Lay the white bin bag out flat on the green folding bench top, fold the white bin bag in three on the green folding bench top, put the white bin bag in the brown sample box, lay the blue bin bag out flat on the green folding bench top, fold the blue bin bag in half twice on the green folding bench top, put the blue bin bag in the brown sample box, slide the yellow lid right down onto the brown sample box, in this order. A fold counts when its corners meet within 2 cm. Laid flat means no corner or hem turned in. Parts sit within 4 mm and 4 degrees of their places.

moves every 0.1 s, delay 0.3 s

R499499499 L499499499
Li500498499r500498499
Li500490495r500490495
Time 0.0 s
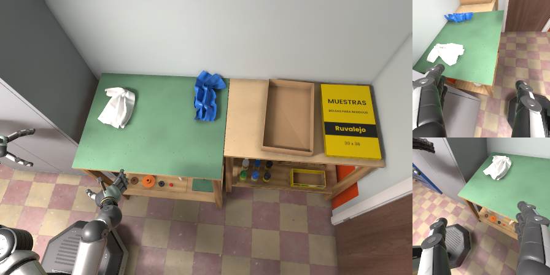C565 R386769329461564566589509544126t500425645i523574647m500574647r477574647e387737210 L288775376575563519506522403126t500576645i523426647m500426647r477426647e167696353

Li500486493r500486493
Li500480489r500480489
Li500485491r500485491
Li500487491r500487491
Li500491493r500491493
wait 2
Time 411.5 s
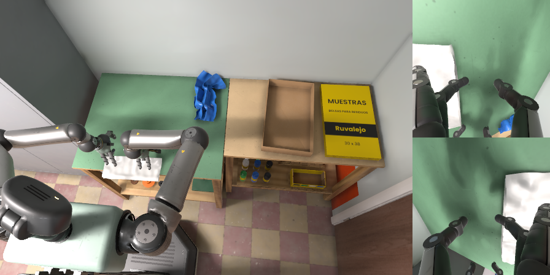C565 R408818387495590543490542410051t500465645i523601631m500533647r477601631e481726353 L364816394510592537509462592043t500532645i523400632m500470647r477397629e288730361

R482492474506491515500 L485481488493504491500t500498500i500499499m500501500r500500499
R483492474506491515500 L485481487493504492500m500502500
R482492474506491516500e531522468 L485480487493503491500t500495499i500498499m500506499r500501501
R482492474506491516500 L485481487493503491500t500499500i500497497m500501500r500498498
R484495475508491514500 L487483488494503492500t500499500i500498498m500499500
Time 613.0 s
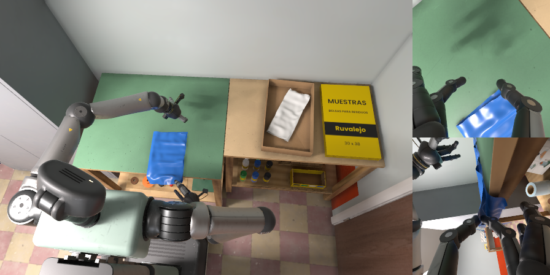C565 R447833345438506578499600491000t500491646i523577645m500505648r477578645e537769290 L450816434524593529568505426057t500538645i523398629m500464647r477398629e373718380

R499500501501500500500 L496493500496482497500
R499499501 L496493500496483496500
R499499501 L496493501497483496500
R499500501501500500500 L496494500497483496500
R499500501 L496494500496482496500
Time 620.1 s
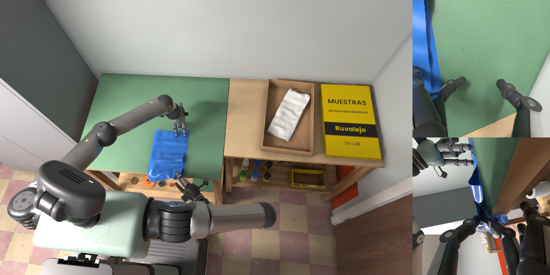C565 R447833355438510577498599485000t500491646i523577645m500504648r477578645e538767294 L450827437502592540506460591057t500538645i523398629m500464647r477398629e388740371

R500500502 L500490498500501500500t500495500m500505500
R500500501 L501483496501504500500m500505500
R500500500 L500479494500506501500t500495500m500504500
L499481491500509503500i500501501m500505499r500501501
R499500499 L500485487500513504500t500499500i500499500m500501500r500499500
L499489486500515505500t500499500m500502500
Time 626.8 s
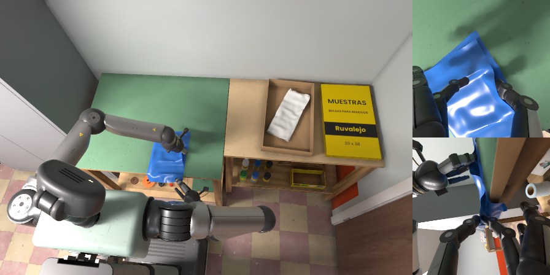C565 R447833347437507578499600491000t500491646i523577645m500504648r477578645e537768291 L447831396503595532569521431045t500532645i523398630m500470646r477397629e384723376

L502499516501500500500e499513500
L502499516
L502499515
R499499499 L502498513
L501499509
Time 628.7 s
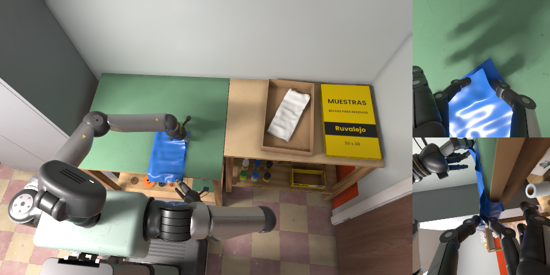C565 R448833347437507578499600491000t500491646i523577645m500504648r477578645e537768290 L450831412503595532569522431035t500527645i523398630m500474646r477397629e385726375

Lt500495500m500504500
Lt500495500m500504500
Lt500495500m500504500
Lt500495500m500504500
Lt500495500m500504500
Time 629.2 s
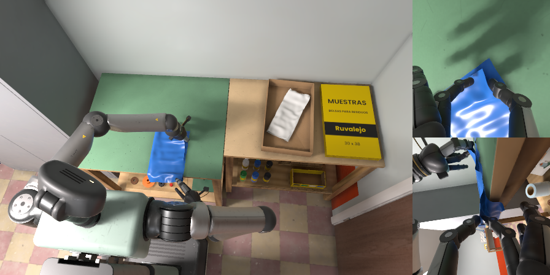C565 R448833347437507578499600491000t500491646i523577645m500504648r477578645e537768290 L450831412503595532569522431023t500520645i523398630m500480646r477397629e385726375

Lt500495500m500504500
Lt500495500m500504500
Lt500495500m500504500
Lt500495500m500504500
Lt500495500m500504500
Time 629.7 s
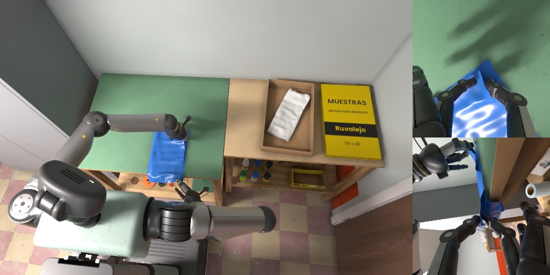C565 R448833347437507578499600491000t500491646i523577645m500504648r477578645e537768290 L450831412503595532569522431010t500514645i523398630m500485646r477397629e385726375

Lt500495500m500504500
Lt500495500m500504500
Lt500495500m500505500
Lt500495500m500506500
Lm500507499
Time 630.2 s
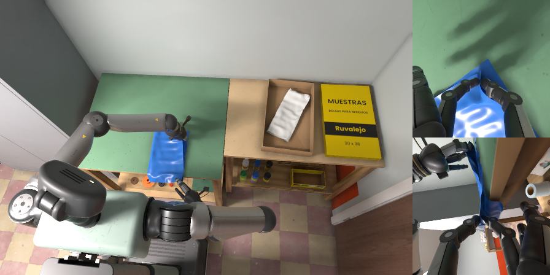C565 R448833347437507578499600491000t500491646i523577645m500504648r477578645e537768290 L450831412503595532569522431000t500507645i523398630m500490647r477397629e385726375

Lt500495498m500507497r500501501
Lt500490496i500502501m500512495r500504503
Lt500489495i500506505m500514494r500506505
Li500508506r500506505
Li500506505r500506505
L499500499i500504503r500506505
Li500502501r500507505
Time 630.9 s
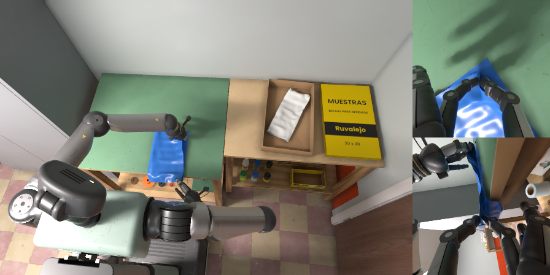C565 R448833347437507578499600491000t500491646i523577645m500504648r477578645e537768290 L450831412503595532569522431000t500506646i523402634m500490648r477401632e385726375

L500500499r500507505
hold
L499500498i500504502r500504502
Li500505503r500502501
L499499499i500505503r500502501
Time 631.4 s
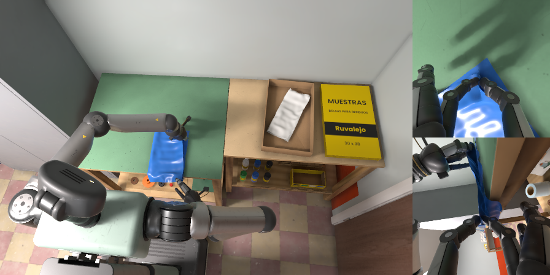C565 R448833347437507578499600491000t500491646i523577645m500504648r477578645e537768290 L450831412503595532569522431000t500506646i523411640m500490648r477410639e385727375

Li500505502r500504502
L500499498
Li500503501
Li500504502r500503501
L499499499r500503501
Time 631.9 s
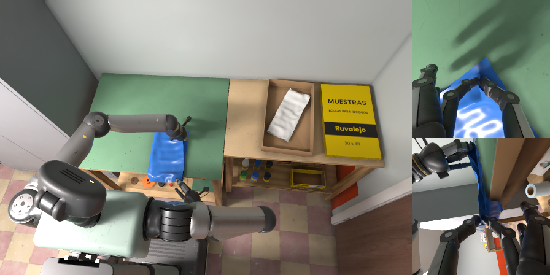C565 R448833347437507578499600491000t500491646i523577645m500504648r477578645e537768290 L450831412503595532569522431000t500506646i523417643m500490648r477415642e386727374

Lr500503501
L500499499r500503501
hold
L499499498
hold
hold
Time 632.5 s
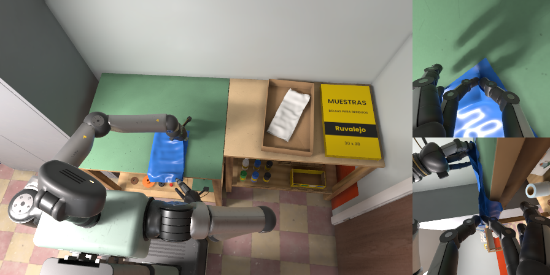C565 R448833347437507578499600491000t500491646i523577645m500504648r477578645e537768290 L451831412503595532569522431000t500506646i523422645m500490648r477421644e386727374

hold
hold
R499498499 L500497500
R499495499498500500500 L500495500
R500493498495500500500 L499492500
R501491497494500500500 L499490500
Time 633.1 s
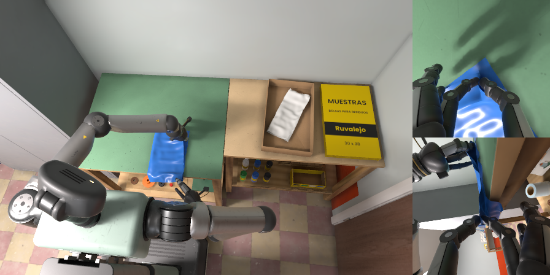C565 R448833347437506578499600491000t500491646i523577645m500504648r477578645e537768290 L451831411503595532569522431000t500506646i523422645m500490648r477422645e386727374

R502491498494500501500 L502491501
R504493498495500501500 L504493501
R507497498497500500500 L507496500
R509499499 L508499500
R510501499 L508501499
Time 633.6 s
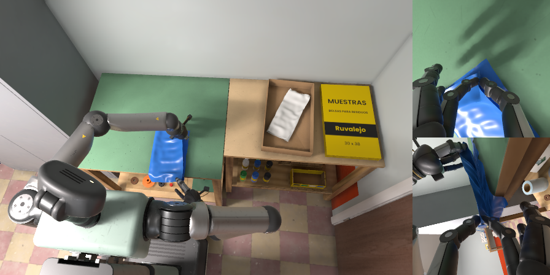C565 R448830346438513577498598482000t500491646i523577645m500504648r477578645e541763289 L452828412503595532569522431000t500506646i523422645m500490648r477422645e386725374

R509501499 L507501500
R506501499 L505500499
R503500499 L502500499
hold
L500499499
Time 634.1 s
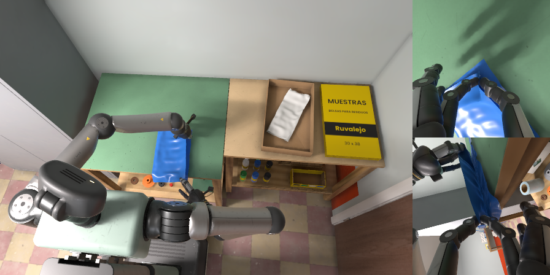C565 R453830346437515577498598480000t500491646i523577645m500504648r477578645e543759288 L456827413502595532569522431000t500506646i523422645m500490648r477422645e391726372

hold
L499499499
hold
R499499499499500500500
hold
hold
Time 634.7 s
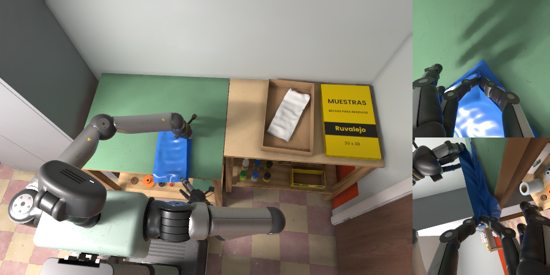C565 R454830346438515577498598480000t500491646i523577645m500504648r477578645e543758288 L457828413503595532569522431000t500506646i523422645m500490648r477422645e392726371

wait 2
R500502500502500500500
R500504500504500500500i500501500e495507505
R501506500505500499500t500504498i500507497m500494496r500506497e493510506
R501507500506500499500t500494499i500516491m500507498r500515491
R501506499506500499500t500488499i500517490m500515499r500519489
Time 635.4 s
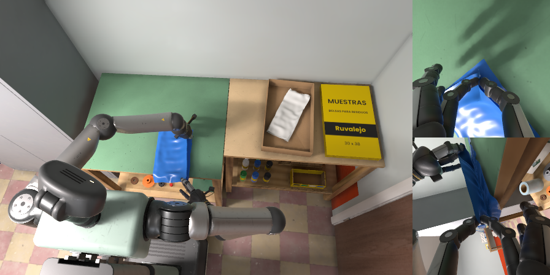C565 R455830346437514577498598480000t500491646i523577645m500504648r477578645e543759288 L457828413503595532569522431000t500506646i523422645m500490648r477422645e392726371

R500504500505500499500t500486499i500515490m500516499r500516489
Rt500490500i500512491m500512500r500512491
R499500499502500500500t500495500m500505500
Rr500504496
R500500498502500500500t500498500m500502500r500504496
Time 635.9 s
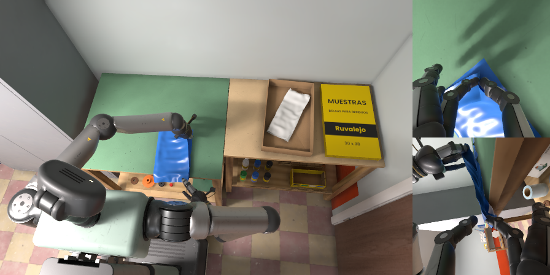C565 R456833346437507578499599490016t500482645i523595636m500516647r477597634e540764289 L457828413503595532569522431000t500506646i523422645m500490648r477422645e392726371

R500500495t500495500m500505500
R500501491503500499500t500492500m500508500r500502498
R499502486504500499500t500489500m500510500
R497502484504500500500t500488500m500511500
R487503485503500500500r500502498e493512491
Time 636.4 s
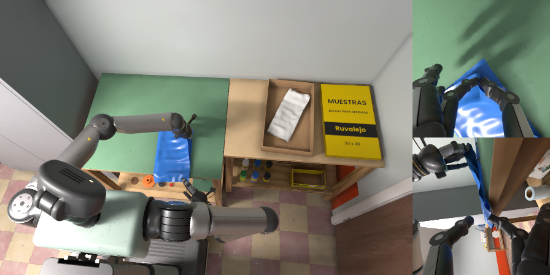C565 R456834346437505578499600493029t500476645i523602630m500522646r477599633e539766289 L457828413503595532569522431000t500506646i523422645m500490648r477422645e392726371

R476504488502501499500t500495500e489517492
R463504494
R453505500501502500500r500503497
R451504504501503500500
R457502504500503500500
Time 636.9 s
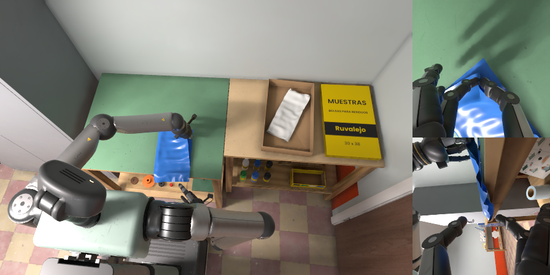C565 R451836338438501578500600499054t500463645i523602630m500535646r477596635e535772285 L457828413503595532569522431000t500506646i523422645m500490648r477422645e392726371

R468501503r500505496
R481501502500501500500
R491500501500501500500
Rr500504496
Rr500503497
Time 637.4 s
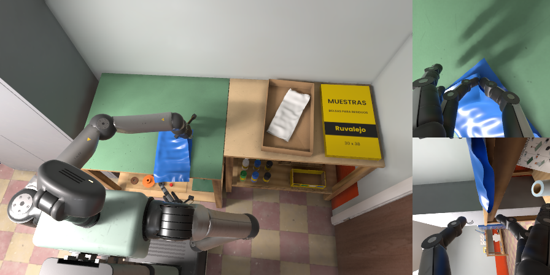C565 R428837340441500581500600500055t500463645i523602630m500536646r477595635e523785287 L457828413503595532569522431000t500506646i523422645m500490648r477422645e392726371

Rr500503497
hold
R499500500
R498501502
R496502505
R494504509
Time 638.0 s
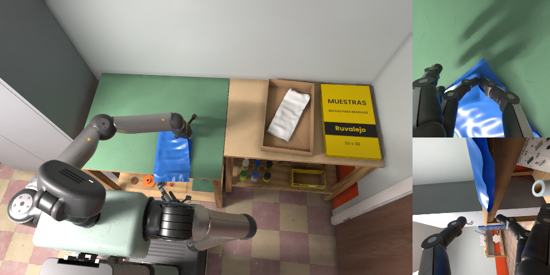C565 R426838340442500581500600500055t500463645i523602630m500536646r477599632e521787287 L457828413503595532569522431000t500506646i523422645m500490648r477422645e392726371

R493506513
R493505516
R493503518
R494501517
R494499514e497501512
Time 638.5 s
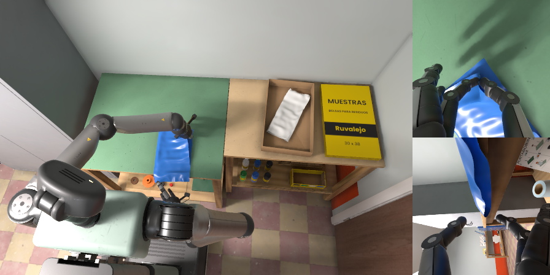C565 R424840345442499581499600500055t500463645i523602630m500536646r477599632e519788288 L457828413503595532569522431000t500506646i523422645m500490648r477422645e392726371

R496499510
R498499506
hold
R499499500
Rt500502500m500498500
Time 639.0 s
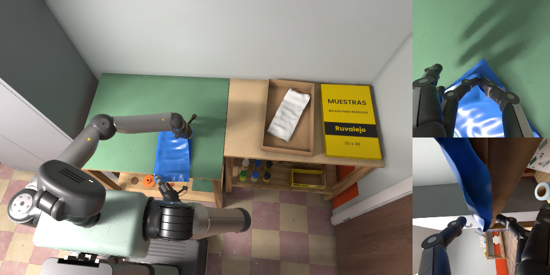C565 R421841353442500581500600500055t500463645i523602630m500536646r477599632e517790293 L457828413503595532569522431000t500506646i523422645m500490648r477422645e392726371

Rt500505500m500495500
hold
Rt500505500m500495500
Rt500505500m500495500
Rt500505500m500495500
Rt500505500m500495500
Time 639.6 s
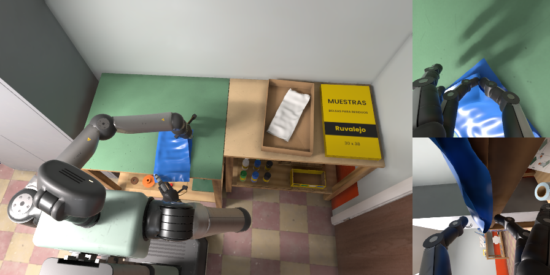C565 R421841354442500581500600500048t500466645i523602630m500532647r477599632e517790294 L457828413503595532569522431000t500506646i523422645m500490648r477422645e392726371

Rt500505500m500495500
Rt500505500m500495500
Rt500505500m500495500
Rt500505500m500495500
Rt500505500m500495500
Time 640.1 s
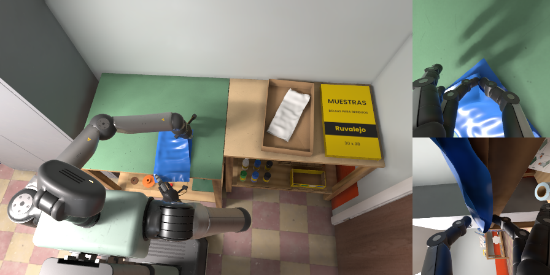C565 R421841354442500581500600500034t500473645i523602630m500525647r477599632e517790294 L457828413503595532569522431000t500506646i523422645m500490648r477422645e392726371

Rt500505500m500495500
Rt500505500m500495500
Rt500505500m500495500
Rt500505500m500495500
Rt500505500m500495500
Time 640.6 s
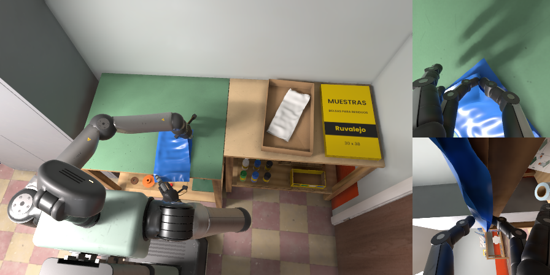C565 R421841354442500581500600500020t500480645i523602630m500517647r477599632e517790294 L457828413503595532569522431000t500506646i523422645m500490648r477422645e392726371

Rt500505500m500495500
Rt500505500m500495500
Rt500505500m500495500
Rt500505500m500495500
Rt500505500m500495500
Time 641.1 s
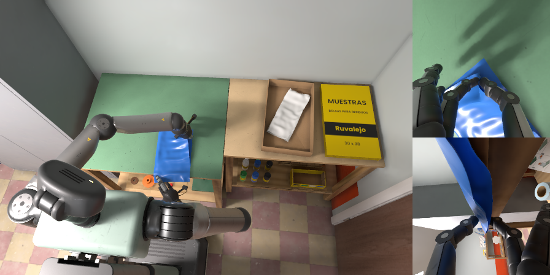C565 R421841354442500581500600500006t500486645i523602630m500510647r477599632e517790294 L457828413503595532569522431000t500506646i523422645m500490648r477422645e392726371

Rt500506500m500494500
Rt500507499m500493499
Rt500504498m500495498
Rt500508497i500499501m500489495r500502498
Rt500512495i500496503m500483492r500499501
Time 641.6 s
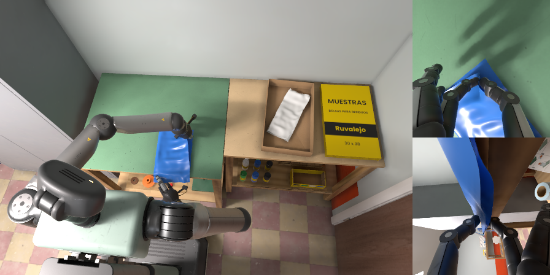C565 R421841354442500581500600500000t500490646i523602630m500507648r477600632e517790294 L457828413503595532569522431000t500506646i523422645m500490648r477422645e392726371

Rt500513494i500493506m500481491r500495504
Ri500494505r500494505
R499499499i500494505r500493505
R499498499i500493505r500494504
Ri500494504
R499498499r500495503
R499497499i500496503r500495503
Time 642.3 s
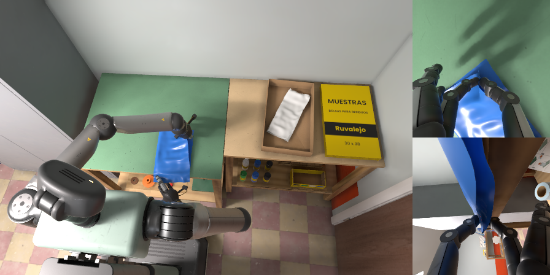C565 R421841353442500581500600500000t500490646i523595635m500507648r477593637e517790294 L457828413503595532569522431000t500506646i523422645m500490648r477422645e392726371

R499497500i500495503r500495503
R499498500i500496502r500496502
R499498499i500499500r500497502
R499497499i500498501r500497501
Ri500496502
